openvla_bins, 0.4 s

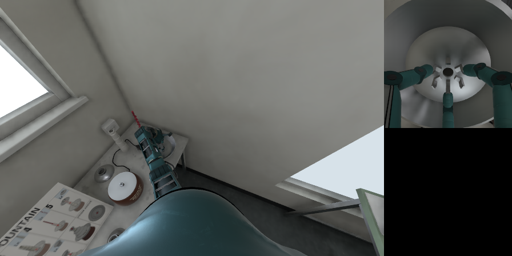R -224 123 879, 0 63 78, -38 72 -58, 56, tips 0 -36 152, 32 18 152, -31 18 152. Base. Head 0 51. Camera 838, 0 -63 -78

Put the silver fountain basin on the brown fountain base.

95 139 72 127 119 115 70 128 128 128 128 128 128 128 128 128 128 128 128 128 128
